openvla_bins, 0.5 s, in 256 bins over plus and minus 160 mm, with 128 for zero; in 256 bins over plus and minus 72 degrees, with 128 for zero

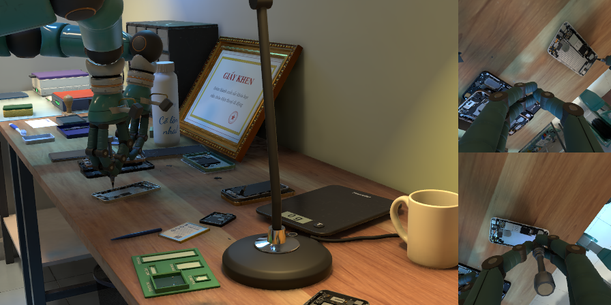R -225 28 1233, 3 97 25, -53 22 -81, 4, tips 0 -10 145, 12 9 146, -12 13 145. L -223 -1 1384, -18 98 1, -34 -5 -94, 0, tips 0 6 145, 12 -4 146, -12 -3 146. Base. Camera 391, -2 -97 -25

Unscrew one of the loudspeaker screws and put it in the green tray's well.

127 128 126 131 222 151 0 128 133 125 128 124 126 128 124 126 128 128 128 128 128 128 0 128 128 128 128 128 128 128 128 128 128 128 128
